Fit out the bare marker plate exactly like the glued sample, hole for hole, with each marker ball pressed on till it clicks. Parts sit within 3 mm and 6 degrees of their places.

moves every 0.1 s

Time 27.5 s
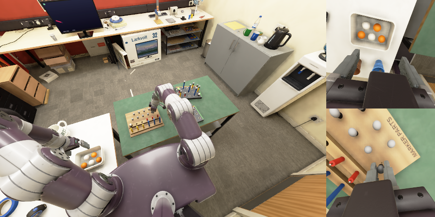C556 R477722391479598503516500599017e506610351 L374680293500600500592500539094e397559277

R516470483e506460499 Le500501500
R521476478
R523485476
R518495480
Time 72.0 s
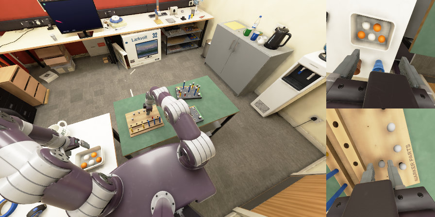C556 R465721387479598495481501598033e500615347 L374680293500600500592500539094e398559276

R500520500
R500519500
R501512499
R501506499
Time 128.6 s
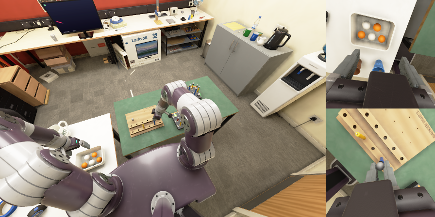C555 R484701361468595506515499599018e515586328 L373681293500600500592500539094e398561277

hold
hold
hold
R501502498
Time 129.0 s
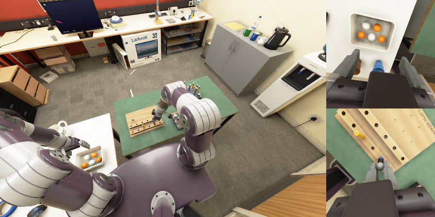C556 R484703360469595505515499599017e515587328 L373681293500600500592500539094e398561276

R501504499
R501504499
hold
hold
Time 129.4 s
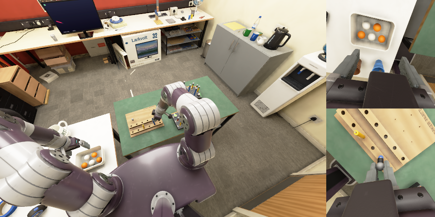C556 R484704361469595505515500599017e514588328 L373681293500600500592500539094e398561277

hold
R501494499
R501486499
R500475500
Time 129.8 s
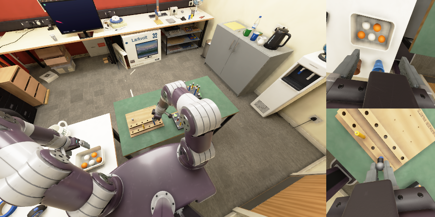C556 R484701360469595505515499599017e515585327 L373681293500600500592500539094e398561276

R502467501501501501500
R509460503502502503500
R518456507503504506500e521469486 Le501500500
R531464512503505507500
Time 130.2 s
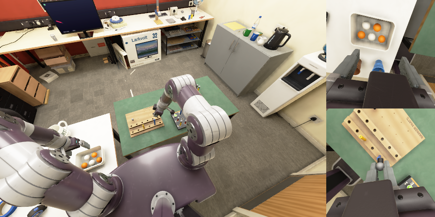C556 R488685362465593510519497598017e520572322 L374681293500600500592500539094e399561276

R542477516503504507500
R548490517503504507500
R551498517504505506500
R552501516505505506500
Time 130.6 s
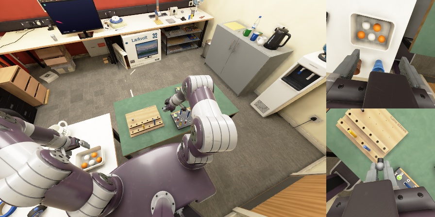C556 R507679370456588517526494596017e534572320 L373681293500600500592500539094e398561276

R552502512504505506500
R553503508504506506500
R553503505504505507500
R553502502504505507500
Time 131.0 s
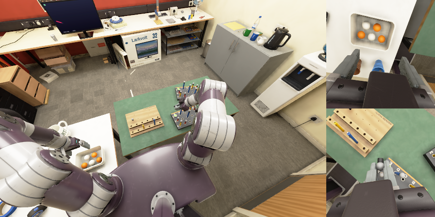C556 R529680374448581526533491594017e547577320 L373681293500600500592500539094e398561276

R553503499504505506500
R553503495505505506500
R552504492505505506500
R548507490504505506500e535515498 Le501500500
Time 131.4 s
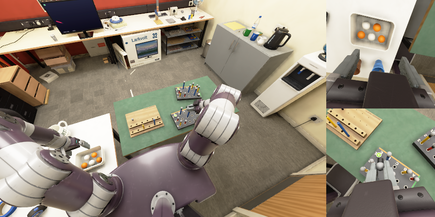C556 R552681373442574535541489591017e562584318 L373681293500600500592500539094e398561276

R544509491503505506500
R538515493503504505500
R531522494503504505500
R523525495503504504500
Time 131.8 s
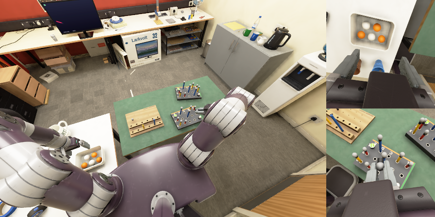C556 R568688370438567542547489587017e580590322 L373681293500600500592500539094e398561276

R514523497503503503500
R506518498502503502500
R501509498
hold
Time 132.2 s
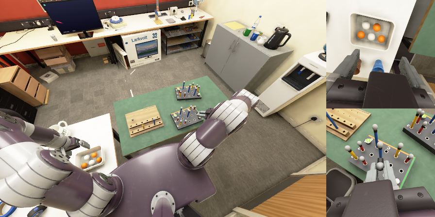C556 R572695369437563546551488585017e587596324 L373681293500600500592500539094e398561276

hold
hold
hold
hold
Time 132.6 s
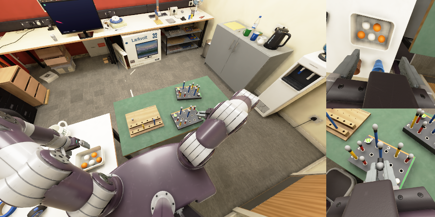C556 R572695369438563546551488585017e588596324 L373681293500600500592500539094e398561276

R499499499
hold
hold
hold
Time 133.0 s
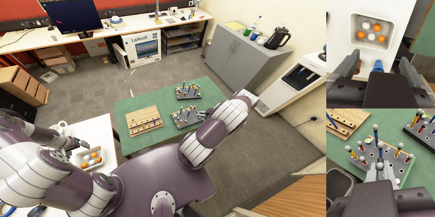C556 R572695369438563546551488585017e587596324 L373681293500600500592500539094e398561276

R499496498497497499500e506490510 Le501500500
R498492497494494498500
R495490498492493497500
R492488499490492496500
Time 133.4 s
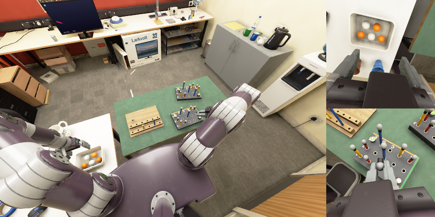C556 R570693369437570534543495590017e587591328 L373682293500600500592500539094e398562276

R488488500490490494500
R486490501490490493500
R484493502490490492500
R483495503490489491500
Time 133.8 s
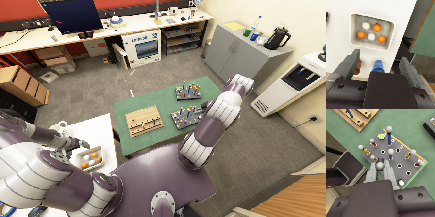C556 R564690370442580513529505596017e579584334 L373682293500600500592500539094e398562276

R482496503491489491500
R482497503492490490500
R481498504493490489500
R481499505494489488500
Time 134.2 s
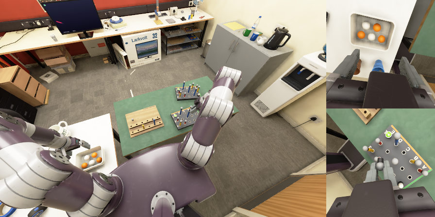C556 R556689372455589494515514598017e567580341 L373682293500600500592500539094e398562276

R480500505495489488500
R480500505496490489500
R480500506497490489500
R479501506498489489500
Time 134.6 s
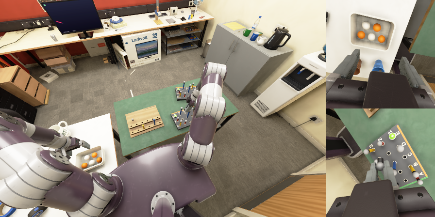C556 R547690374473595483502518598017e554578346 L373682293500600500592500539094e398562276

R478502507499489489500
R478502508500489489500
R478501508500488489500
R478501508501487489500
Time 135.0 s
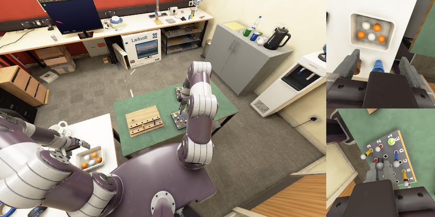C556 R537691378493598479487520597017e541578350 L373682293500600500592500539094e399562276

R478502508501487489500
R478503508501488489500
R478505509501489490500
R478507509502489490500
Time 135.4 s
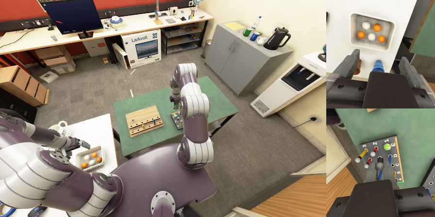C556 R527693382513597481473522594017e527582351 L373682293500600500592500539094e399562276

R478508509503488489500
R479510509503488489500
R481512508504488489500
R483513508505488489500
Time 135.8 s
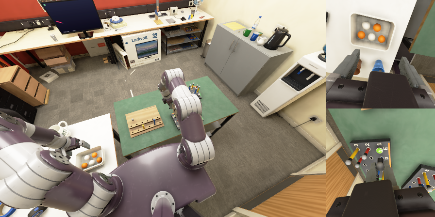C556 R518698386533594489460524589017e514589351 L373682293500600500592500539094e399562276

R485515508506489489500
R488517507506490489500
R490519506507490489500
R491520506508490490500
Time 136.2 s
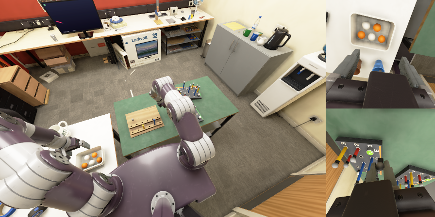C556 R513706389549587504451524584017e503599349 L374682293500600500592500539094e399562276

R493520505509490491500
R495519504510490492500
R497519504512490492500
R497521504512490492500
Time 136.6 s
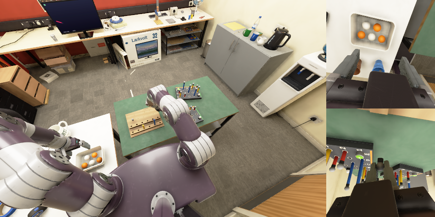C556 R510715392558578525442518579017e496610346 L374682293500600500592500539094e399562276

R498525503509492495500
R499528501505495498500
R501526500
R502521499501499500500
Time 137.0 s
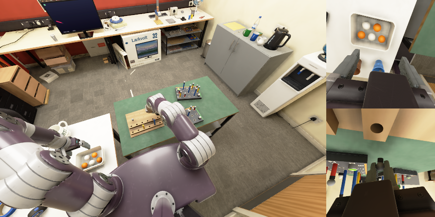C556 R509726393559573534437515576017e494624343 L374682293500600500592500539094e399562276

R502512499
R502504499
hold
hold
hold
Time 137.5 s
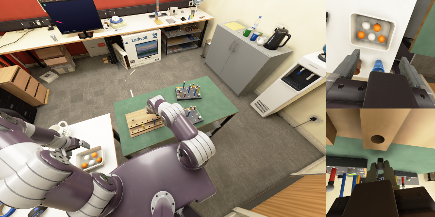C556 R510728393559573534437515576017e495627343 L374682293500600500592500539094e399562276

hold
hold
R502499500
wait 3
R501504499
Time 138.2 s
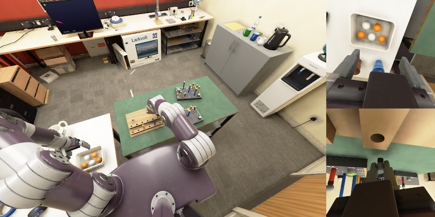C556 R510728393559573534437515576017e495627343 L374682293500600500592500539094e399562276

R501508499
R501507500
R501504500
R501502499
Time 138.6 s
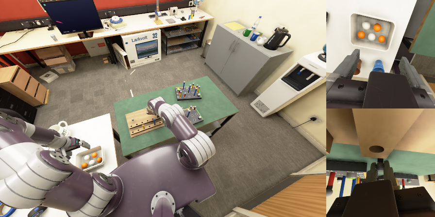C556 R510731393559573534437515576017e495631342 L374682293500600500592500539094e399562276

R501502499
hold
hold
R501499499500500500515
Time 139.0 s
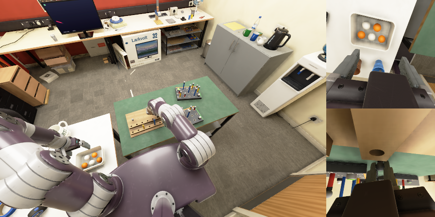C556 R510732393559573534437515576017e495631342 L374682293500600500592500539094e399562276

R501499499500500500510
hold
hold
hold
hold
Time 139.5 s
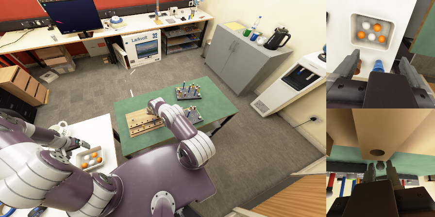C556 R510732393559573534437515576027e495631342 L374682293500600500592500539094e399562276

R500493500
R499486501500500501505
R499484501498501503500
R499485501496502506500
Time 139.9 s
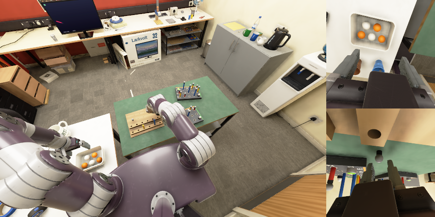C556 R509727394557576532437515576032e495626343 L374682293500600500592500539094e399562276

R499490500494502510500
R499495498492502514500
R500497498491503516500
R501497498490503516500
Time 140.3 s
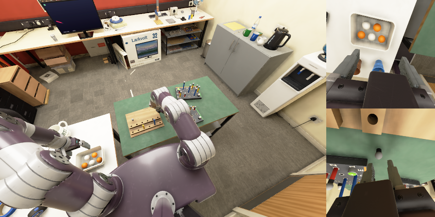C556 R508725393541589521437511577032e500616348 L374682293500600500592500539094e399562276

R501498498490503516500
R501498499491503516500
R502498499491503517500
R503498498491503517500
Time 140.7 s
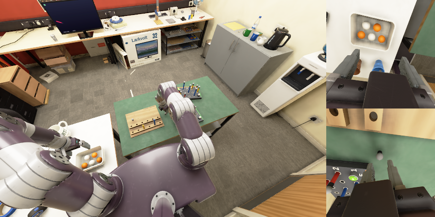C556 R509724393518598506439506579032e509610353 L374682293500600500592500539094e399562276

R503499498491503516500
R503500498490503516500
R502501498490503517500
R501502498491502517500
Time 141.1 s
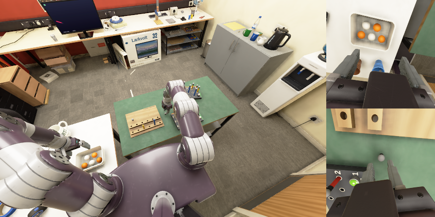C556 R509724392494600492441503581032e519610357 L373682293500600500592500539094e399562276

R500502498492502516500
R499503497492503514500
R498502498494502511500
R498501498496501508500
